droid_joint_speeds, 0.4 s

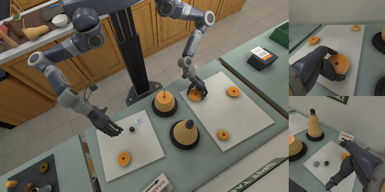R joints 92 81 -94 105 100 -51 3, 435 -313 219, -6 36 -93, 99 17 0, 96, tips 15 -31 112, 21 123 113, 4 124 114, -13 125 110, -29 118 91. L joints 69 55 -127 104 -5 -59 125, 466 208 26, 29 -31 -91, -77 -64 -3, 80, tips 14 -1 124, 23 -98 127, 7 -94 125, -10 -41 57, -22 -41 52. Torso joints 636. Base. Camera 757 -198 866, -48 11 -87, 45 88 -14

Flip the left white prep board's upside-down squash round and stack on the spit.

[0.00, 0.00, 0.00, 0.00, 0.00, 0.00, 0.00, 0.00, 0.000, 0.000, 0.000, 0.000, 0.000, 0.000, 0.000, 0.000, 0.000, 0.000, 0.000, 0.000, 0.000, 0.000, 0.000, -0.05, 0.28, 0.34, 0.34, 0.63, -0.13, -0.21, 0.32, 0.000, 0.000, 0.000, 0.000, 0.000, 0.000, 0.000, 0.000, 0.000, -0.001, -0.003, -0.002, 0.000, 0.000, 0.000, 0.000, 0.000, 0.000, 0.000]
